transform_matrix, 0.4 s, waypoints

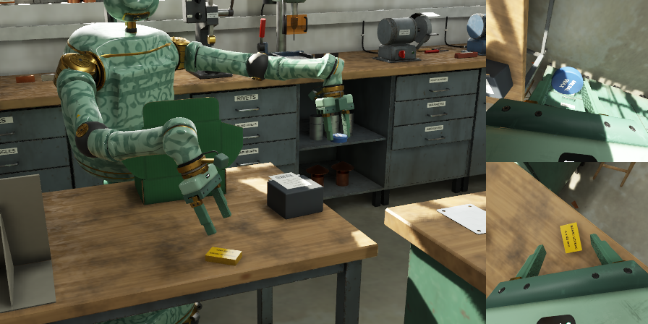R 691 -412 94, 40 10 -91, 20 -98 -2, 85. L 723 224 141, 22 -12 -97, 51 86 1, 54. Base. Camera 1374 -1421 644, -49 81 -32, 86 52 -2
right matrix: 0.896 0.201 0.395 0.691 0.177 -0.979 0.096 -0.412 0.406 -0.016 -0.914 0.094; gripper: 0.085
left matrix: -0.831 0.512 0.217 0.723 0.497 0.859 -0.123 0.224 -0.249 0.006 -0.968 0.141; gripper: 0.054
base: 0.000 0.000 0.000

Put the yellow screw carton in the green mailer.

right matrix: 0.896 0.187 0.403 0.692 0.169 -0.982 0.080 -0.414 0.411 -0.003 -0.912 0.083
left matrix: -0.831 0.512 0.217 0.722 0.497 0.859 -0.123 0.224 -0.249 0.006 -0.968 0.142; gripper: 0.044
